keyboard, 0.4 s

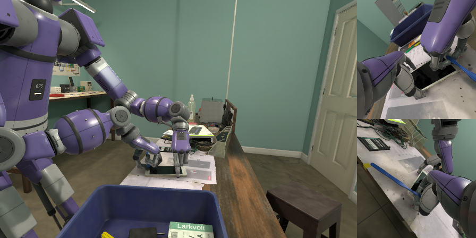R -95 322 641, 0 100 0, 97 0 24, 1, tips 18 36 106, 18 59 106, 6 45 62, -10 43 56. L 9 315 644, 0 100 -1, -11 1 99, 47, tips 15 -4 124, 15 -89 125, 6 -45 63, -10 -43 55. Base. Camera 329, 1 20 98, 100 -5 0

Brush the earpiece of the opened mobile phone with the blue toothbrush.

R> d1 s13 x1 L> x15
